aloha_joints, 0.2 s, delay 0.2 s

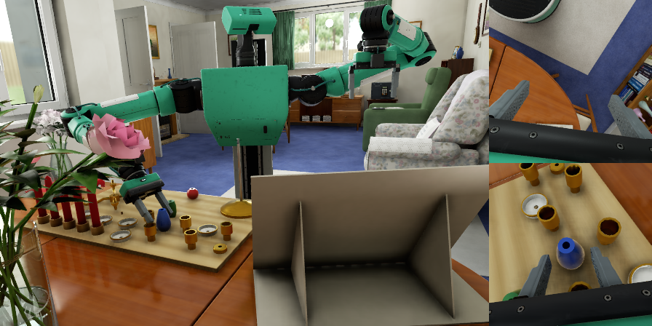R joints 70 64 -88 114 81 -34 171, 578 -208 52, 39 59 -71, 83 -55 0, 55. L joints 11 108 17 127 122 -101 41, 352 406 344, 0 0 -100, 0 100 0, 110. Torso joints 478. Base. Camera 1427 134 427, -96 -11 -26, -10 99 -5
[0.194, 1.889, 0.296, 2.210, 2.127, -1.754, 0.709, 1.00, 1.217, 1.115, -1.535, 1.987, 1.421, -0.599, 2.985, 0.50, 0.478, 0.000, 0.000, 0.000]

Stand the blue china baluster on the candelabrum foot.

[0.195, 1.888, 0.296, 2.210, 2.127, -1.755, 0.709, 1.00, 1.191, 1.078, -1.540, 1.956, 1.381, -0.578, 3.005, 0.50, 0.478, 0.000, 0.000, 0.000]
